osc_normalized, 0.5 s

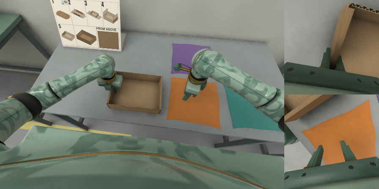R 405 -169 886, -2 0 -100, 97 -25 -2, 48. L 416 199 816, 0 3 -100, 1 -100 -3, 9. Base. Head 7 63. Camera 113 7 1401, 45 5 -89, 12 -99 0

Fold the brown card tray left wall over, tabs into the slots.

[0.000, 0.000, 0.000, 0.000, 0.000, 0.000, 0.12, -0.002, 0.087, -0.050, -0.032, -0.002, -0.001, 0.88, 0.000, 0.002, 0.000, 0.000, 0.000]
